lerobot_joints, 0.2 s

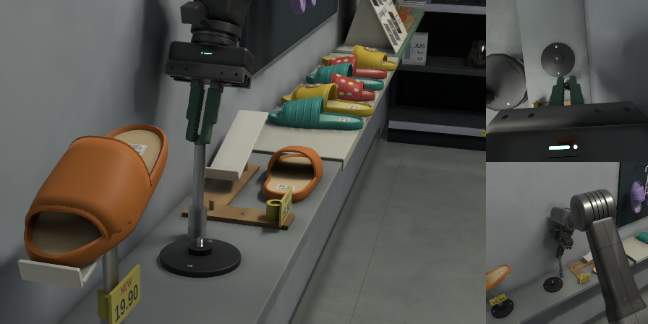R joints 48 49 57 25 77 -103, 493 -432 155, 29 30 -91, 75 -66 2, 9. Torso joints 431. Camera 900 554 464, -41 -86 -31, -90 43 2
{"j1.pos": 48.1, "j2.pos": 48.7, "j3.pos": 57.2, "j4.pos": 25.3, "j5.pos": 77.1, "j6.pos": -103.3, "grip.pos": 8, "t1.pos": 431.5}

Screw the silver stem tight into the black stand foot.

{"j1.pos": 48.1, "j2.pos": 48.8, "j3.pos": 57.3, "j4.pos": 25.2, "j5.pos": 77.0, "j6.pos": -103.1, "grip.pos": 38, "t1.pos": 431.3}
